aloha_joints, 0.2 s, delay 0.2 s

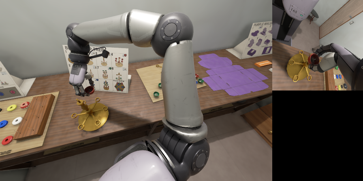R joints 139 17 46 83 -3 -82 -99, 418 17 244, 0 -1 -100, -69 72 0, 33, tips 12 14 105, 20 60 105, 6 61 105, -9 35 48. Torso joints 694. Base. Head -31 54. Camera 114 -39 558, 51 -30 -81, -51 -86 0
[2.424, 0.300, 0.810, 1.454, -0.053, -1.431, -1.722, 0.41, 0.012, 0.014, 0.105, 0.020, 0.060, 0.105, 0.006, 0.061, 0.105, -0.009, 0.035, 0.048, 0.694, 0.000, 0.000, 0.000, -0.538, 0.941]

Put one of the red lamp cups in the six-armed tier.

[2.289, -0.050, 0.915, 0.976, 0.028, -1.559, -1.612, 0.23, 0.013, 0.027, 0.103, 0.020, 0.055, 0.104, 0.005, 0.054, 0.103, -0.009, 0.036, 0.047, 0.694, 0.000, 0.000, 0.000, -0.537, 0.941]
